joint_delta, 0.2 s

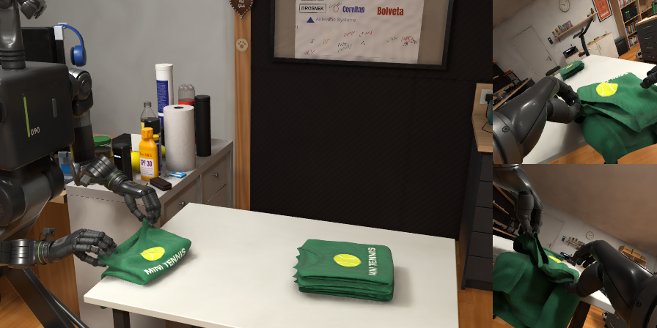R joints -20 36 -46 111 -112 -47 133, 312 -116 838, 83 28 -48, 50 0 87, 48, tips 15 15 125, 21 78 125, 4 78 125, -13 79 122, -28 81 109. L joints -8 16 -42 129 -31 -56 49, 357 32 874, 45 -22 -86, -88 4 -47, 0, tips 18 -48 121, 22 -59 126, 5 -54 124, -13 -51 122, -27 -53 110. Torso joints 335. Base. Camera 1073 -1231 1531, -30 90 -32, 95 32 0

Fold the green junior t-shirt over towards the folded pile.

R498500504512508507488496t500503500i500499500m500499500r500496500l500497500 Lt502482491i498518493m500506497r500500500l500500500 B500500500
